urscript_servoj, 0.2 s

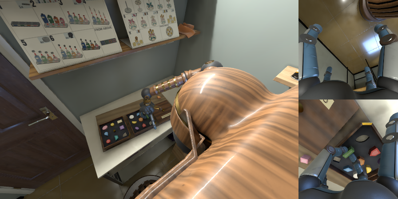R joints 80 86 -124 118 68 -63 -26, 475 -448 44, 0 0 -100, 33 95 0, 14, tips 0 -16 179, 140 0 163, 0 17 179, -142 0 160. L joints 23 76 90 140 -81 -100 -72, 89 612 265, 0 0 -100, 0 -100 0, 195, tips 0 110 179, 110 0 179, 0 -110 179, -110 0 179. Torso joints 460. Base. Head -47 47. Camera 89 -59 855, 46 -50 -73, -73 -68 0
servoj([1.4030, 1.4929, -2.1668, 2.0637, 1.1832, -1.0969, -0.4592]) # right
rq_move(237) # right
set_thumb([0.000, -0.016, 0.179]) # right
set_index([0.140, 0.000, 0.163]) # right
set_middle([0.000, 0.017, 0.179]) # right
set_ring([-0.142, 0.000, 0.160]) # right
servoj([0.4093, 1.3254, 1.5781, 2.4410, -1.4059, -1.7540, -1.2653]) # left
rq_move(0) # left
set_thumb([0.000, 0.110, 0.179]) # left
set_index([0.110, 0.000, 0.179]) # left
set_middle([0.000, -0.110, 0.179]) # left
set_ring([-0.110, 0.000, 0.179]) # left
set_torso([0.460])
set_base([0.000, 0.000, 0.0000])
set_head([-0.8193, 0.8207])

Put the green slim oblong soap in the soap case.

servoj([1.4021, 1.4877, -2.1714, 2.0570, 1.1771, -1.0942, -0.4606]) # right
rq_move(241) # right
set_thumb([0.000, -0.015, 0.179]) # right
set_index([0.144, 0.000, 0.159]) # right
set_middle([0.000, 0.015, 0.178]) # right
set_base([0.000, 0.000, -0.0001])
set_head([-0.8176, 0.8206])
